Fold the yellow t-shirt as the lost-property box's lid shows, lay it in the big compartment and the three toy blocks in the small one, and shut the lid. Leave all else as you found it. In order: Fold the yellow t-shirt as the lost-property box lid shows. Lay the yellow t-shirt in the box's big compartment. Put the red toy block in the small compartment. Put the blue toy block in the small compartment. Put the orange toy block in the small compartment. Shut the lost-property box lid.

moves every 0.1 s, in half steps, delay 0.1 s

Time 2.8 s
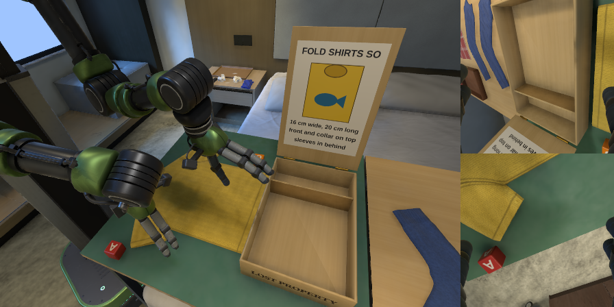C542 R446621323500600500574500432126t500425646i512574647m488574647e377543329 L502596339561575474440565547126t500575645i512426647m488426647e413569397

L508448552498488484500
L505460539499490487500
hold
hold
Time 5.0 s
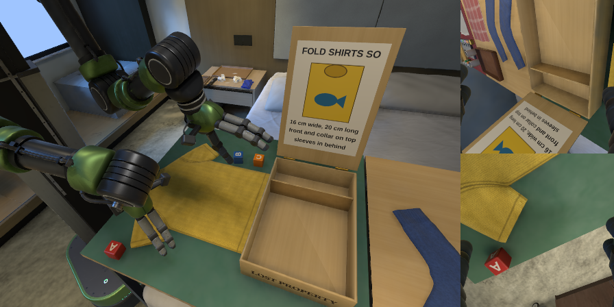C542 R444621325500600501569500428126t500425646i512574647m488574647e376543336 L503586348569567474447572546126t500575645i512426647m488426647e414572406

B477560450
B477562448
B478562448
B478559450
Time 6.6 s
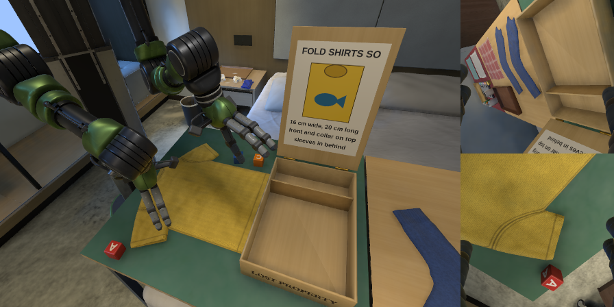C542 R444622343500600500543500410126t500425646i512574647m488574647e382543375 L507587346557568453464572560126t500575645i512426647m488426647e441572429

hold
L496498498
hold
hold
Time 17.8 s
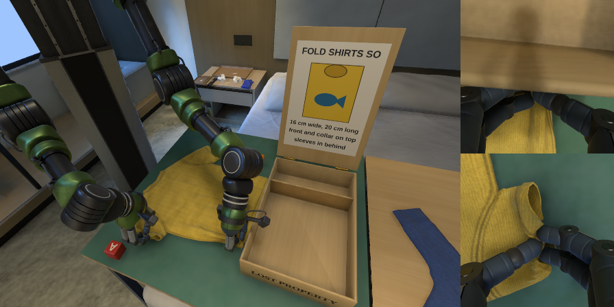C542 R430648335500600500463500407000t500496638i512508642m488508642e361576378 L495648328500600500463500407000t500504638i512491642m488491642e454574415

Ri500495499m500495499 Lt500495499i500506499m500506499
R500500504t500506498i500493498m500493498 L500498504t500494498i500507498m500507498
R499500506t500507498i500492498m500492498 L500498504t500493498m500508498
R499498506t500509497i500491497m500490497 L499498506t500491496i500509496m500509496
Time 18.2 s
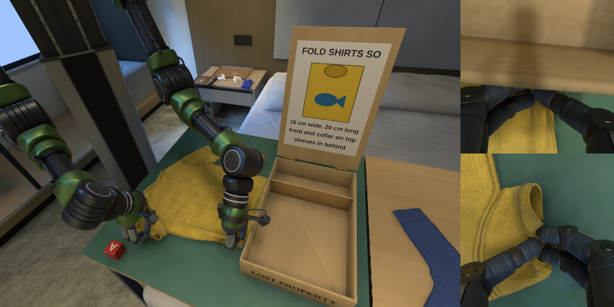C542 R430648336500600500463500407000t500496640i512508643m488508644e361576378 L495648329500600500463500407000t500505640i512492644m488492644e453574415

R499498506t500510496i500489496m500489496 Lt500489495i500510496m500511496
R499498506t500512494i500488495m500488495 L499500506t500488494i500511495
Rm500487495 L499500506m500512495
R500500504m500487494
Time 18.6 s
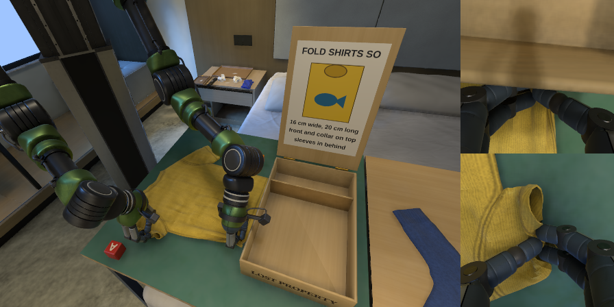C542 R431648337500600500463500407000t500496641i512507644m488508645e361577379 L496648329500600500463500407000t500504641i512493644m488492644e453575416

R498500504t500513494i500488495 Lt500488494i500511496
Rm500487494 L498498504
Ri500487494
Rt500513493m500486494 Lt500487494i500511495m500513495
hold
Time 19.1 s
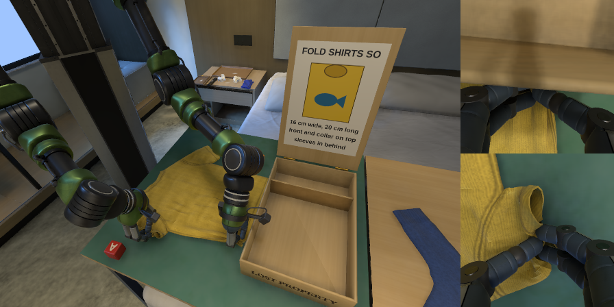C542 R431648337500600500463500407000t500496641i512507645m488508645e361577379 L496648330500600500463500407000t500504641i512494644m488492644e453575416

Lm500513494
Li500512495
Lt500487493m500514494
hold
Lt500486493i500512494
hold
Lm500514493
R500496504 L498498504i500513494
R500492509498500499500 L499496506498500499500
R502486514496500498500 L499494508497500501500
R503482519 L500490509496500500500
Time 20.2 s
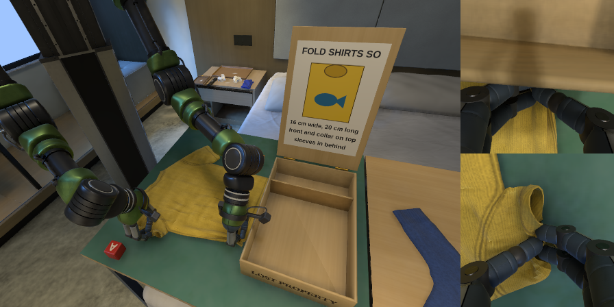C542 R431647338500600499463500407000t500496641i512507645m488507645e361577379 L496648330500600500463499407000t500504642i512494645m488492645e453575416

R506478522495500498500 L500488511495500502500
R507476523495500498500 L501486512495500502500
R508476526495500498500 L501486512495500502500
R508474526495500498500 L501484512495500502500
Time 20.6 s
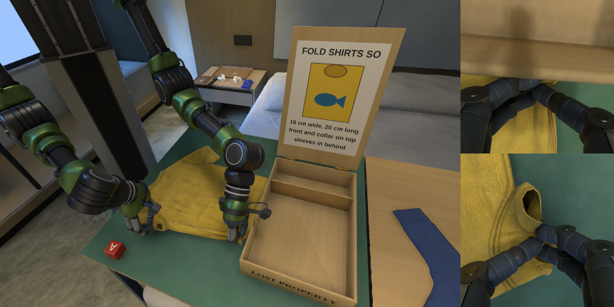C542 R432644341502600497463497407000t500496641i512507645m488507645e359579382 L496646332499600497463497407000t500504642i512494645m488492645e453577419

R508472526493500497500 L501484513495500502500
R508472527493500497500 L502482514495500502500
R508472527493500497500 L502484514495500502500
R508472527493500497500 L502484514493500501500
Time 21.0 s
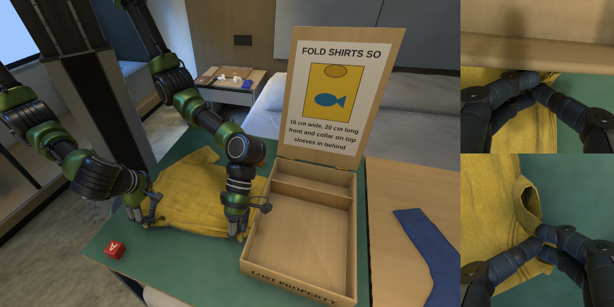C542 R434640345503600493463495407000t500496641i512507645m488507645e358582386 L497644334498600494463494407000t500504642i512494645m488492645e452579421

R508474527 L501484513492500503500t500486492
R508474527495500498500 L501484513
R507474525495500498500 L501484512495500502500
R506476522495500498500 L501486512495500502500
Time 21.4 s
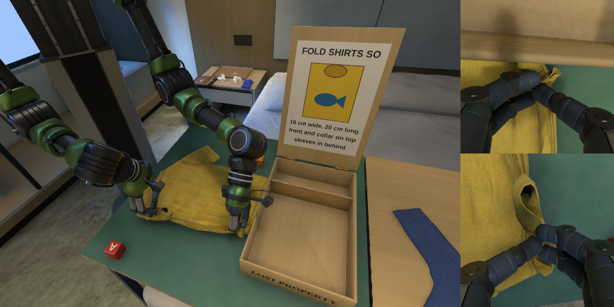C542 R435636349504599490463492408000t500496641i512507645m488507645e357583389 L497642336496599490463490408000t500504642i512494645m488492645e452580424

R506478522495500498500 L500486509495500502500
R504480519 L500488509
R504484515496500498500 L499490508497500501500
hold
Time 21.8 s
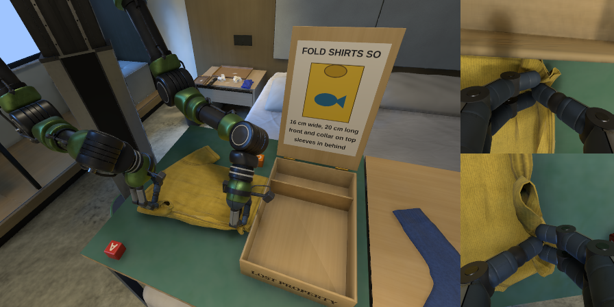C542 R437633352505599487463490408000t500496641i512507645m488507645e356584392 L498640337495599488463487408000t500504642i512494645m488492645e451581426

L498496504
hold
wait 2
R499496508498500499500 L498498504497500501500
R501492513496500500500 L499498506495500502500
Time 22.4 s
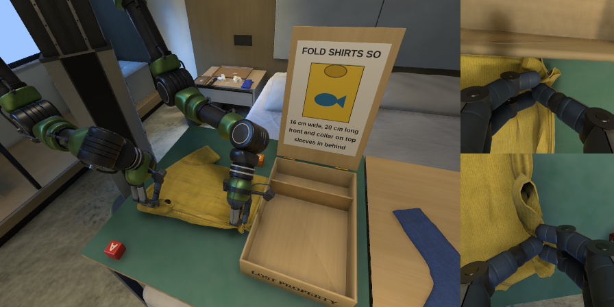C542 R437632353506599486463489408000t500496641i512507645m488507645e356585392 L498640337495599487463486408000t500504642i512494645m488492645e451582427

R504490519493500501500 L500498509492500503500
R506488522493500501500 L501498512489500504500
R507490523491500500500 L503498512489500504500
R508490526491498500500 L503498512488500503500
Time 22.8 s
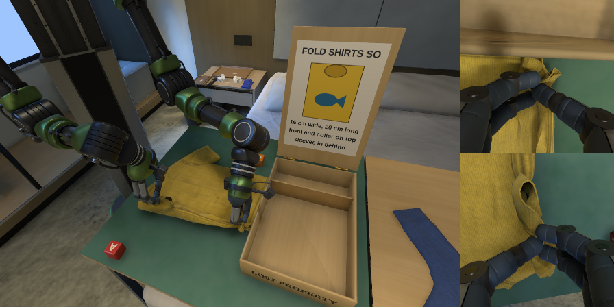C542 R438631355505598483463487408000t500496641i512507645m488507645e356585394 L498640338493598484464483408000t500504642i512494645m488492645e451583428

R508492527491498500500 L501498512488500503500
R509494530491498500500 L501498512487500505500
R509496530489500500500 L502498510487500505500
R510498533488500501500 L500498509486500507500
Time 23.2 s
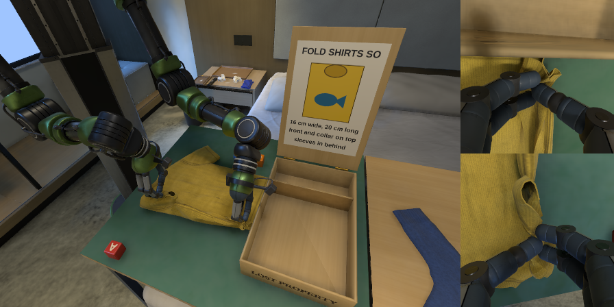C542 R439630359505598479464482409000t500496641i512507645m488507645e356586397 L499640340491597477464476410000t500503642i512494645m488492645e450584431

R511500533489500504500 L499500506487500505500
R512504536491500505500 L499500506487500505500
R512510536490502507500 L500502504487500505500
R513518539490502507500 L500504504487500505500
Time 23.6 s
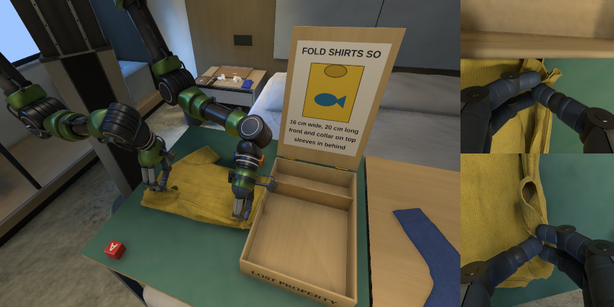C542 R441630364504596473464476410000t500496641i512507645m488507645e356586400 L499640341488595470465468412000t500503642i512494645m488492645e450585433

R513522539490502509500 L498508504487500505500
R513526539491500509500 L498508504488500503500
R512528536491500509500 L498508504489500504500
R511528533492502508500 L498508504489500504500
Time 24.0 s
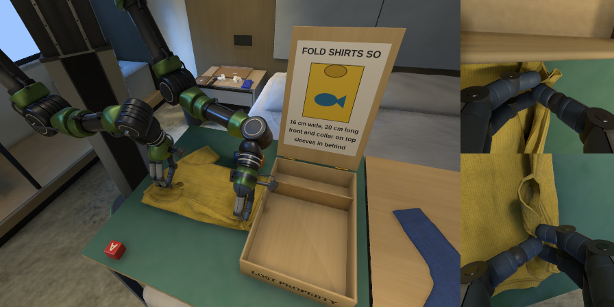C542 R444633369499595468464470412000t500496641i512507645m488507645e358586402 L499641341486592464466461414000t500503641i512494645m488492645e451585435

R510526531492502508500 L499508502489500504500
R508522527494502508500 L497508501
R508520526496502509500 L496506498492500503500
R507520523496502509500 L496506498
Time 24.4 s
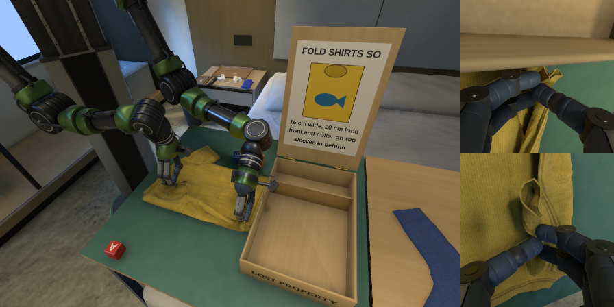C542 R446638374494593464465464413000t500496641i512507645m488507645e360585405 L499643341484590459467456417000t500503641i512494645m488492645e451585436

R506520520497502507500 L496504498495500502500
R505520518497502507500 L496504498495500502500
R504518515497504507500 L496506498495500502500
R504518515 L497504497
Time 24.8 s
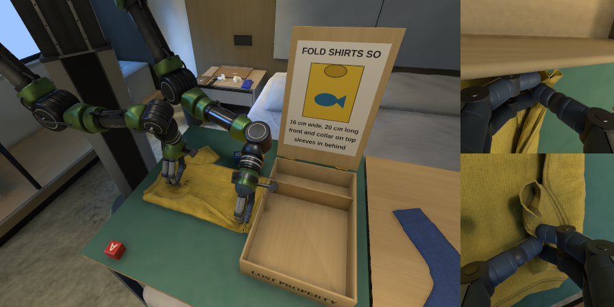C542 R447641377489592462466461415000t500496641i512507645m488507645e363584406 L499644341482588456467453418000t500503641i512494645m488492645e451585436

R503516512498502505500 L497504497496500500500
R501516512496502505500 L497502497
L495502498497500501500
hold
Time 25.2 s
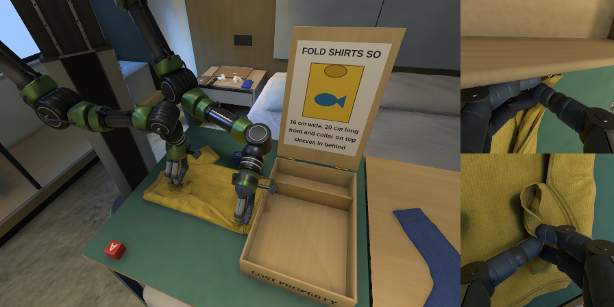C542 R448644379485591461466458416000t500496641i512507645m488507645e366583406 L499645340482587454468451419000t500503641i512494645m488492645e452585436

hold
L497498501
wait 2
R498498504502500501500t500509496i500490496m500490495 L498496504t500488494i500511495m500513494
R500496504t500507497i500492497m500491496 L499496506501500498500t500496498i500504498m500506497
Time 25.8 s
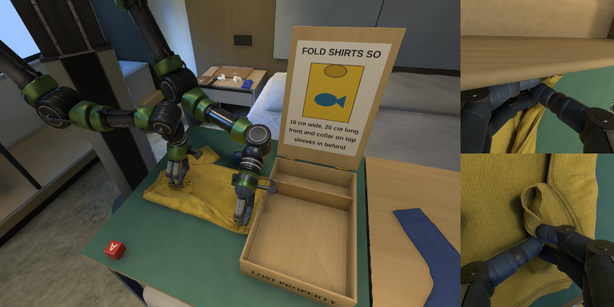C542 R448645380485590460466457416000t500496641i512507645m488507645e366583406 L499645340481587454468450420000t500503641i512494645m488492645e452585436

R501496507503500499500t500503499i500495498m500495498 L501494507503500499500t500506503i500496501m500498501
R501496507t500495502i500502500m500502500 L501494507t500512504i500491502m500493501
R501496507t500489503i500507501m500506501 L499494506503500499500t500513504i500491502m500492501
R499496506503500499500t500488504i500508502m500508501 L499494506503500499500
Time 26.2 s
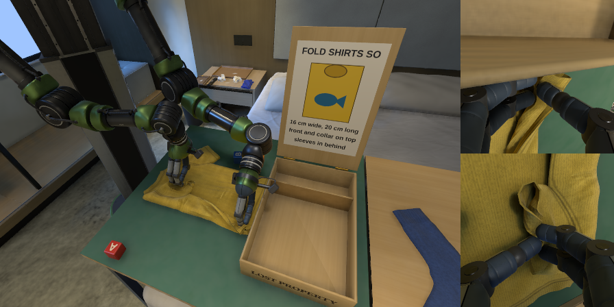C542 R448644381485591461466458416000t500494642i512508645m488508645e366582406 L499645341482587455468451419004t500511644i512489646m488489646e452585436

R499494506t500489503i500508502m500508502 L499496508503500497500t500505501i500496501m500496501
R499494506503500499500i500506501m500506501 L501494507t500504500i500496500m500496500
R501494507t500496500i500505500m500505500 L501494507503500497500
R500496509503500499500t500497500 L501494507t500503500i500497500m500497500
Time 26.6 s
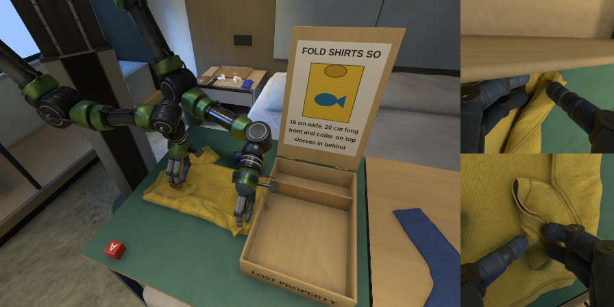C542 R449644382485591462466459415017t500482646i512516647m488516647e367582407 L500644342483588456467453418018t500518646i512483647m488483647e451586436

R500496509t500497500i500504500m500504500 L499494506503500499500t500503500i500496500m500496500
R499496508503500499500t500496500i500504500m500504500 L499496508503500499500t500504500i500496500m500496500
R499496506t500496500i500504500m500504500 L499494508503500499500t500504500i500496500m500496500
R499496506503500499500i500503500m500503500 L499494508503500499500i500497500m500497500
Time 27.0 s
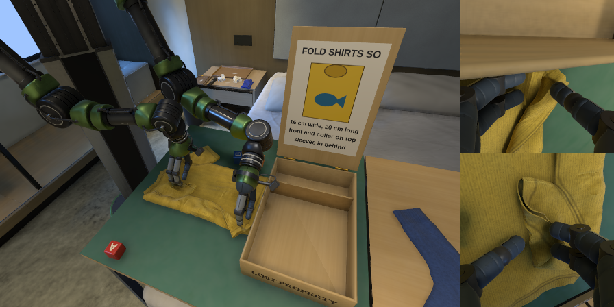C542 R449643383485592463466461415025t500478646i512521647m488521647e367582407 L500644343483589457467454418026t500522646i512479647m488479646e451586437

R501494507t500496500i500504500m500504500 L501494507503500499500t500503500i500496500m500496500
R501494507503500499500 L499496506503500499500
Ri500502500 L500496504503500499500m500498500
R498498504501500498500
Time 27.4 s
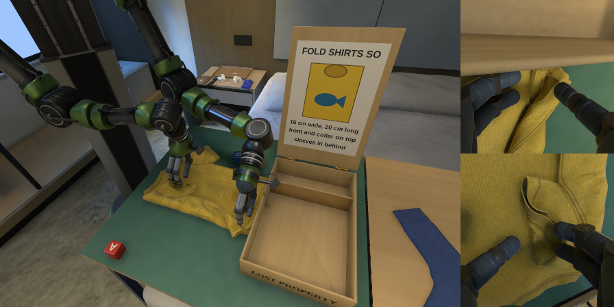C542 R450643384486592465466462414033t500474646i512525647m488525647e367582407 L500643344484590459467455417033t500525646i512476647m488475647e451586437

hold
hold
hold
R496498498503500499500t500498500i500502500m500502500 L495498498503500499500t500503500i500497500m500497500
R495496496505500498500t500496500i500504500m500504500 L493498495506500496500t500504500m500496500
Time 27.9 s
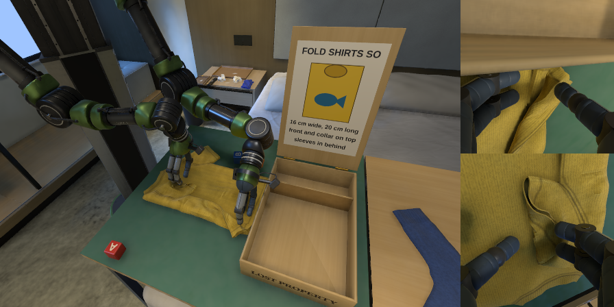C542 R450643384486593465465462414034t500474646i512525647m488525647e367582407 L500643344484590459467456417033t500526646i512475647m488475647e451586437

R493496495508500497500i500504500m500504500 L491496491509500495500t500505500i500495500m500495500
R492496494509500495500t500497500i500503500m500503500 L491496491511500496500i500497500m500497500
R492496494509500495500t500497500i500504500m500504500 L491496491511500496500t500505500i500495500m500495500
R492498494509500495500t500497500i500504500 L491496491511500496500t500503500m500497500
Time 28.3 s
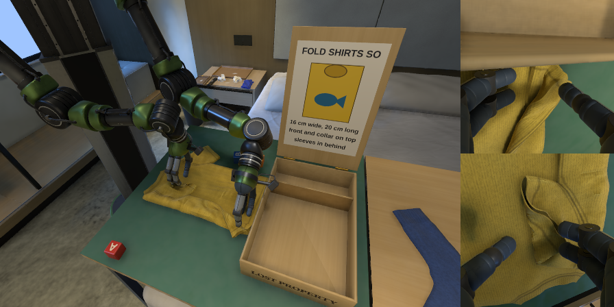C542 R449643383487594468465466413042t500470646i512529647m488529647e366583406 L500643343485592463466460415042t500530646i512471647m488471647e450586436

R494498493508500497500t500496500i500505500m500504500 L490496489511500496500t500505500i500495500m500495500
R493498495508500497500i500503500m500503500 L490496489511500496500
R493496495508500497500t500495500i500504500m500504500 L491496490509500495500t500506500i500494500m500494500
R492496494508500497500 L491496491509500495500t500503500i500497500m500497500
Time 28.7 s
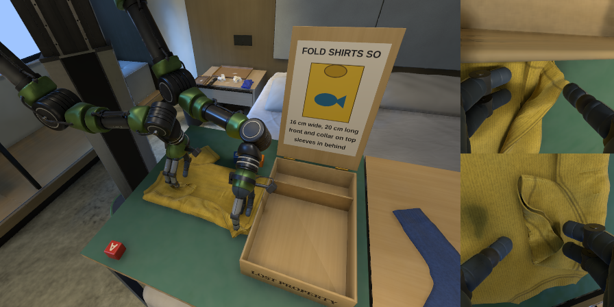C542 R449643382489596472464470411050t500466646i512533647m488533647e365583405 L499643341487594468465466413052t500535646i512466647m488466647e450585434

R492496494509500495500t500495500i500505500m500505500 L491496491509500495500t500506500i500494500m500494500
R492498494511500496500 L489496491511500496500t500503500i500496500m500496500
R492498494511500496500t500496500i500505500m500505500 L490496489511500496500t500506500i500494500m500494500
R492498494508500497500t500497500m500504500 L490496489511500496500t500503500
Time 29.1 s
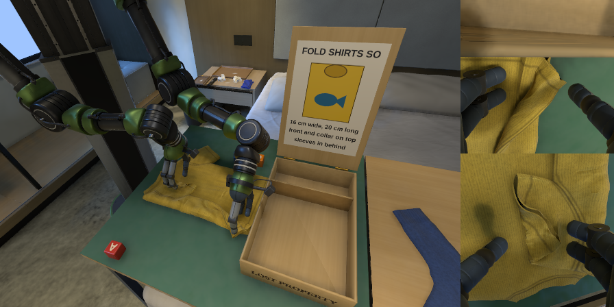C542 R448642381491597477464475410059t500461646i512537647m488537647e363584404 L498643340489596473464471411062t500540646i512461647m488461647e450585433

R492496492508500497500t500495500i500505500m500505500 L491496490511500494500t500506500i500494500m500494500
R493496495509500495500 L491496491511500494500
R495498496511500496500 L492500492514500493500
R496502498513500495500t500499500i500501500 L492504494517500492500
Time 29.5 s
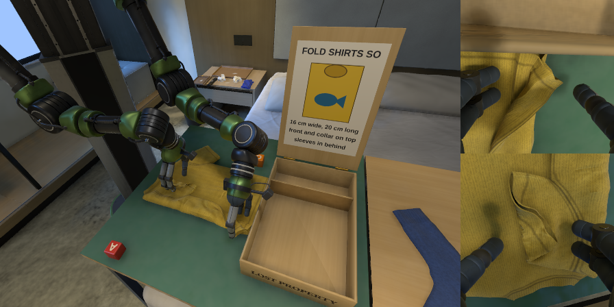C542 R447642380493598482463481409068t500457646i512542647m488542647e362584402 L497643338492597479464477410073t500546646i512455647m488455647e450584430

R497506497513500495500 L493508495521500492500
R496508498514500493500 L495508498521500492500
R496508498514500493500 L495508496521500492500
R496508498514500493500 L495508498522500490500
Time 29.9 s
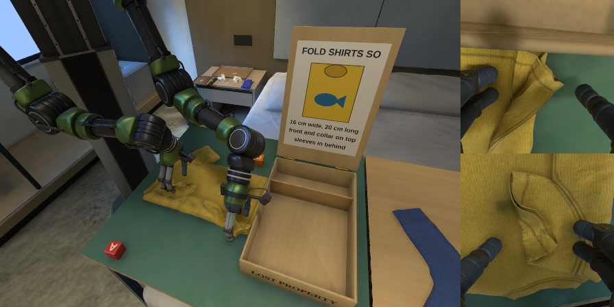C542 R447643380496599489463488408070t500456646i512543647m488543647e362584401 L496644337496599489463488408076t500547646i512454647m488454647e450582426

R498506499516500494500 L495508496522500490500
R497506501514500493500 L495506498522500490500
R499504506511500496500 L499502506
R502504514 L502498514
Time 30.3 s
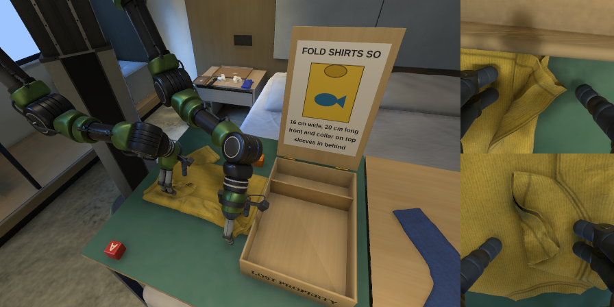C542 R447644380499600497463497407070t500456646i512543647m488543647e361584399 L496646337500600501463501407076t500547646i512454647m488454647e451580422

R506502522 L507494523
R508500526 L510492526
R508498526 L510492526497500501500
R507498523 L510492526
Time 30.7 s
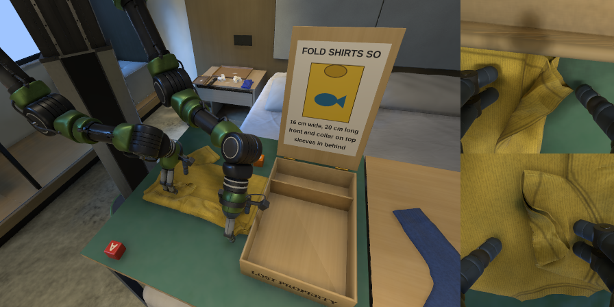C542 R448645383500600500463499407070t500456646i512543647m488543647e361584400 L497645340502600505463505407076t500547646i512454647m488454647e450580423

R507498523 L510492526
R507500525 L510492526
R508500526 L510494526
R507500525 L510496526
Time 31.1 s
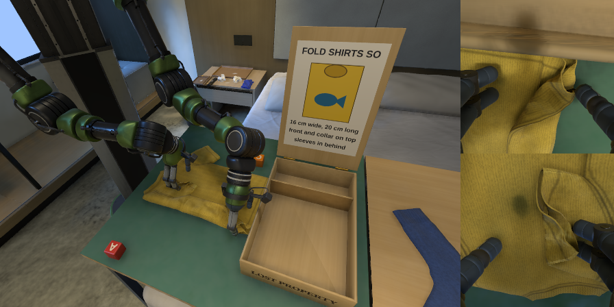C542 R449645386500600500463499407070t500456646i512543647m488543647e362584401 L499644344501600503463504407076t500547646i512454647m488454647e450582426

R504498519 L506498520
L503498512
hold
L497498501498500499500
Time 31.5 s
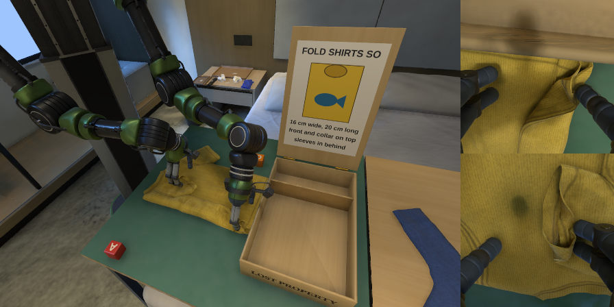C542 R451645390500600499463499407070t500456646i512543647m488543647e362584402 L500644347501600503463504407076t500547646i512454647m488454647e450582428

hold
L497498501
hold
hold
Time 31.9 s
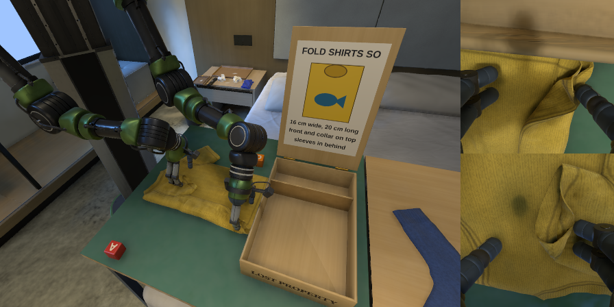C542 R451645390500600500463499407070t500456646i512543647m488543647e362584402 L500644347502600503463503407076t500547646i512454647m488454647e450583428

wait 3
R500498509 L502498510
R505498518 L507498518499500502500
R508498526 L511498525
R509498528 L512498527
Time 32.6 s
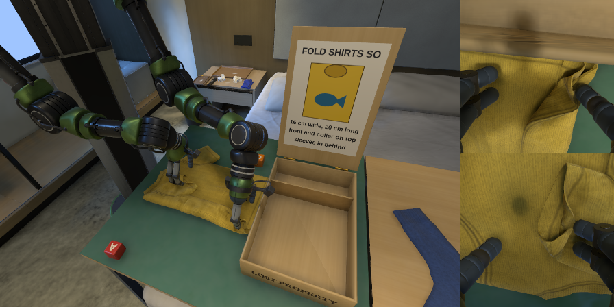C542 R451645391500600500463500407070t500456646i512543647m488543647e363584402 L501644348501600502463503407076t500547646i512454647m488454647e450583429

R509498530 L513498530
R508498527 L511498529498500499500
R508498527 L511498529
R508498527 L512498527497500501500
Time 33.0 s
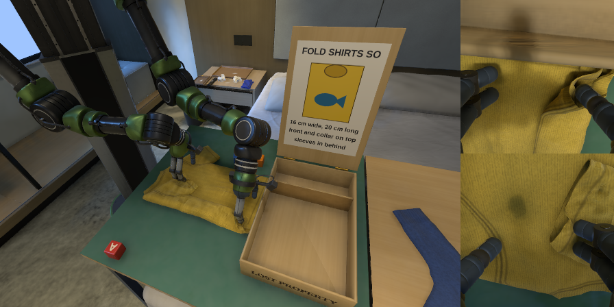C542 R453645395500600499463499407070t500456646i512543647m488543647e363584404 L503644353501600502463502407076t500547646i512454647m488454647e450584431

R509498528 L514500528
R509500528 L513500530
R509500528 L513500530
R508498527 L511496529498500499500
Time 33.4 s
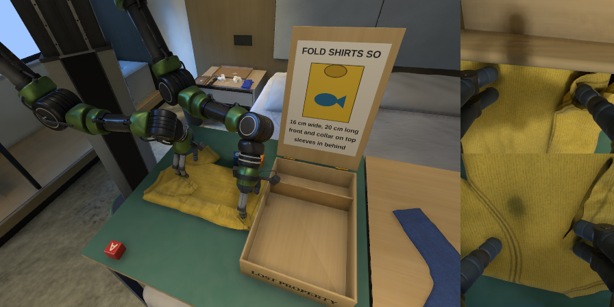C542 R455645399500600500463499407070t500456646i512543647m488543647e364583405 L506645357500600501463501407076t500547646i512454647m488454647e450585433

R507490525 L509488524
R504482519 L506480520
R504474515 L505474518
R502472514 L503472517
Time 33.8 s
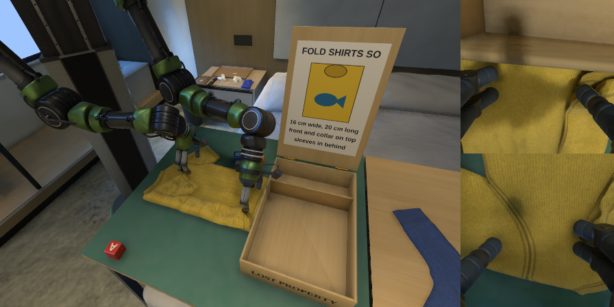C542 R456644403500600500463499407070t500456646i512543647m488543647e365583406 L507643361500600500463500407076t500547646i512454647m488454647e450586436

R503472512 L504472515
R503474512 L502472514
R502480510 L501480512
hold
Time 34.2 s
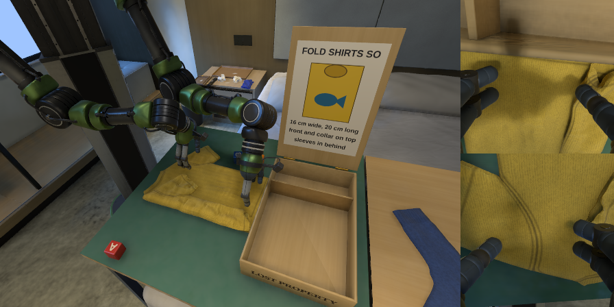C542 R457640405500600500463499407070t500456646i512543647m488543647e366583407 L508639363500600500463500407076t500547646i512454647m488454647e450586437

L498494504
hold
hold
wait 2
B499501500
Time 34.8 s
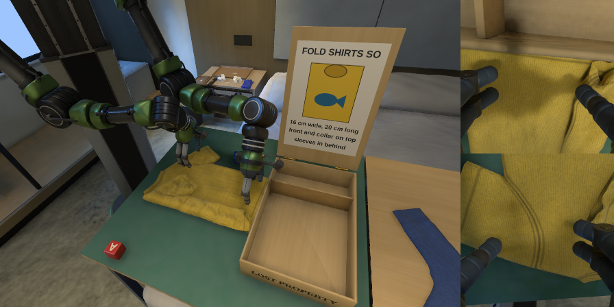C542 R457639406500600500463499407070t500456646i512543647m488543647e366583407 L508638363500600500463500407076t500547646i512454647m488454647e450586437

B493507500
B483518500
B474528500
B471532500
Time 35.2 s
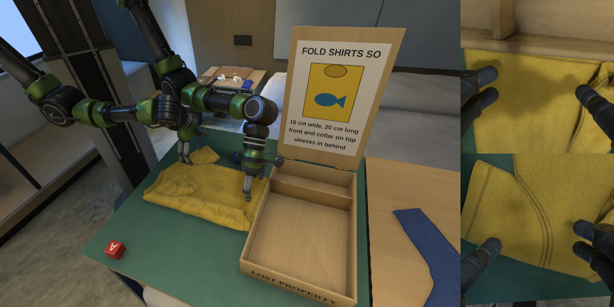C542 R459639410500600500463500407070t500456646i512543647m488543647e367583411 L510638368501600501463501407076t500547646i512454647m488454647e451586441

B475527500
B485515500
hold
hold
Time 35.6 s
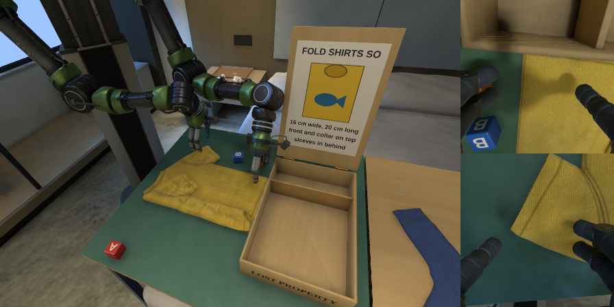C542 R465638425499600499463498407070t500456646i512543647m488543647e373583425 L516638383500600499463499407076t500547646i512454647m488454647e457586455

hold
hold
R503498512
hold
